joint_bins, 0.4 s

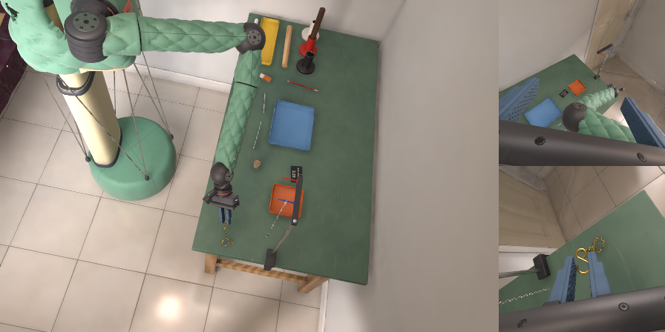R joints 85 -18 126 112 153 26 -16, 582 -649 133, 16 -64 -75, -84 31 -44, 17. L joints 94 29 -41 122 -95 87 36, 578 -22 910, 47 -69 -56, -84 -55 -3, 110. Torso joints 889. Camera 520 -1165 1682, 8 44 -89, 99 4 12

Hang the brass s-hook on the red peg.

159 133 134 152 148 165 148 32 128 128 128 128 128 128 128 255 127
